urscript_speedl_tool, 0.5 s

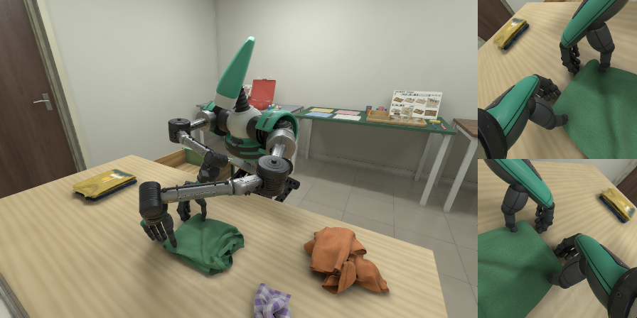R -157 481 627, 12 97 -20, -99 14 8, 45, tips 15 17 125, 21 77 126, 4 77 126, -12 77 122, -28 80 109. L -213 483 532, 22 98 -1, 57 -14 -81, 45, tips 15 -16 125, 21 -77 125, 3 -77 125, -13 -77 122, -27 -80 110. Base. Camera 1286, 0 38 92, 100 1 0

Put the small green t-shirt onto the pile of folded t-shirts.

speedl(in_tool([0.000, 0.000, 0.009, 0.00, 0.00, 0.00]), a=5) # right
rq_move(142) # right
set_thumb([0.001, 0.003, 0.000]) # right
set_index([0.000, -0.004, 0.000]) # right
set_middle([0.000, -0.005, -0.001]) # right
set_ring([0.000, -0.005, 0.000]) # right
set_little([0.000, -0.003, 0.000]) # right
speedl(in_tool([0.000, 0.001, 0.008, 0.00, 0.00, 0.00]), a=5) # left
rq_move(143) # left
set_thumb([0.000, -0.005, -0.002]) # left
set_index([0.000, 0.004, 0.000]) # left
set_middle([0.000, 0.003, -0.001]) # left
set_ring([0.000, 0.005, 0.000]) # left
set_little([0.000, 0.000, 0.000]) # left
set_base([0.000, 0.000, 0.000])
